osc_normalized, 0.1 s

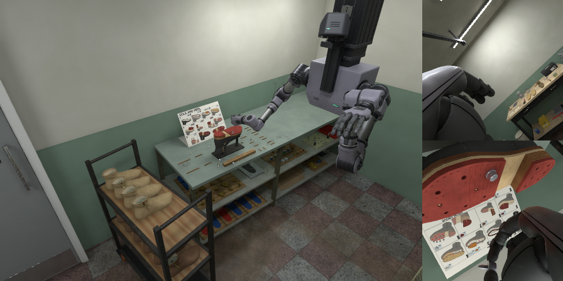R 172 -671 294, -48 -88 2, 75 -42 -51, 3, tips 15 31 109, 22 56 110, 5 44 67, -12 42 60, -27 38 54. L 513 339 734, 63 20 -75, -77 -1 -64, 96, tips 15 12 123, 26 -105 124, 5 -106 125, -16 -106 122, -40 -102 103. Base. Camera 1322 727 1232, -46 -71 -54, -82 56 -3

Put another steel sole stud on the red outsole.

[0.024, -0.010, -0.028, 0.012, -0.089, -0.038, 1.00, 0.000, 0.000, 0.000, 0.000, 0.000, 0.000, 0.000, 0.000, 0.000, 0.000, 0.000, 0.000, 0.000, 0.000, 0.000, 0.000, 0.000, 0.000, 0.000, 0.000, 0.000, -1.00, 0.000, 0.000, 0.000, 0.000, 0.000, 0.000, 0.000, 0.000, 0.000, 0.000, 0.000, 0.000, 0.000, 0.000, 0.000, 0.000, 0.000, 0.000]
